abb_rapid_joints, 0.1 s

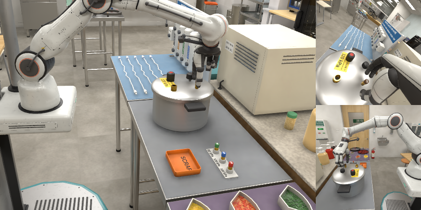R joints 10 39 68 12 90 -125, 715 18 220, 0 0 -100, 21 98 0, 55, tips 21 28 176, 34 104 178, 9 104 178, -14 57 92, -30 56 82. Torso joints 521. Base. Camera 333 -1186 735, 15 87 -46, 99 -15 5
MoveAbsJ [10.2,38.8,68.0,11.9,89.9,-125.3], vmax, fine, tool0;
g_MoveTo 54.5;
Set_thumb [21.3,28.2,176.4];
Set_index [34.2,104.0,177.6];
Set_middle [8.9,104.0,178.0];
Set_ring [-14.3,57.1,92.3];
Set_little [-30.4,55.7,81.7];
Set_torso [521.3];
Set_base [0.0,0.0,0.0];

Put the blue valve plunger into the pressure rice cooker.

g_MoveTo 54.2;
Set_thumb [21.2,28.0,176.4];
Set_index [34.1,104.2,177.6];
Set_middle [8.9,104.3,178.1];
Set_ring [-14.3,57.1,93.8];
Set_little [-30.4,55.9,84.3];
Set_base [0.0,0.1,0.0];
